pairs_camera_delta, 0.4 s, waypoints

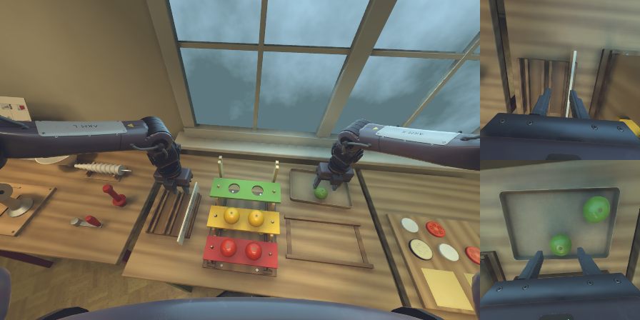R 339 106 749, 0 64 77, 99 8 -7, 64. L -218 115 692, 0 64 77, 99 10 -8, 36. Base. Head 0 50. Camera 726, 0 -64 -77

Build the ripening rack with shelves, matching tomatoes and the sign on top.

R: position x=+1 y=+29 z=+36 rotation rx=+0.1 ry=+0.0 rz=+0.0 | L: position x=+0 y=+0 z=+0 | base forward=+0 left=+0 turn_left=+0.0 | head pan=+0.1 tilt=+0.0
